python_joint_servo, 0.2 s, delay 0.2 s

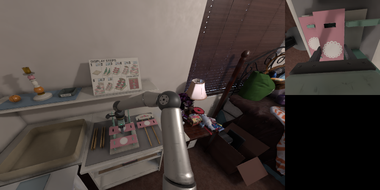R joints 23 47 55 97 -43 60 -43, 564 134 126, 0 0 -100, 100 -2 0, 69. Torso joints 468. Camera 19 125 744, 83 -24 -51, -28 -96 0
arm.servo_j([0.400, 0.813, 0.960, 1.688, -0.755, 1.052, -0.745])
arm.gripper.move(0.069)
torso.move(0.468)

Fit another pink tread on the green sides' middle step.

arm.servo_j([0.392, 0.826, 0.945, 1.692, -0.766, 1.034, -0.738])
arm.gripper.move(0.059)
